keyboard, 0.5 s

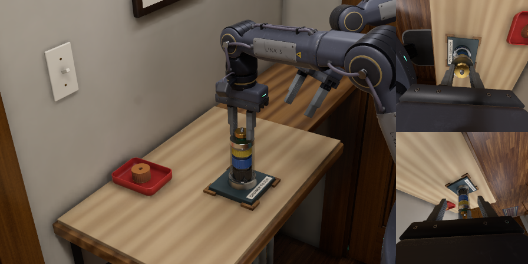R 216 573 1109, -49 84 -24, 44 0 -90, 72. L 73 598 1037, 0 100 0, -82 0 57, 33. Camera 1627, -2 50 87, 100 5 0

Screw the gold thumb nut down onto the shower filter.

L> e22 x5
